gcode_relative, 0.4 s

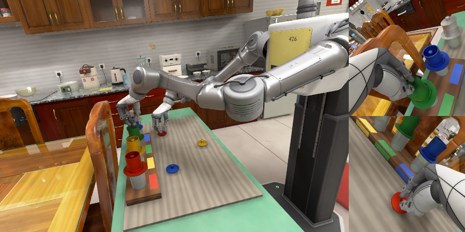R 661 -234 39, 6 2 -100, 93 37 6, 4, tips 17 41 134, 26 62 136, 6 59 135, -11 44 67. L 797 -62 179, 5 -4 -100, -79 60 -6, 3, tips 17 -40 134, 26 -61 135, 7 -58 135, -11 -46 60. Base. Camera 732 712 485, -15 -92 -37, -97 20 -11

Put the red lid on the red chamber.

T1 G91 G1 X0.0 Y0.0 Z0.0 A0.0 B0.0 C0.0 S0.0
T1 M100 (ring) 0.0 0.5 -3.3
T2 G91 G1 X-0.3 Y-0.1 Z0.4 A0.0 B0.1 C-0.5 S5.5
T2 M100 (thumb) 0.5 9.6 2.6
T2 M100 (index) 1.1 -5.7 1.5
T2 M100 (middle) 0.2 -4.6 1.5
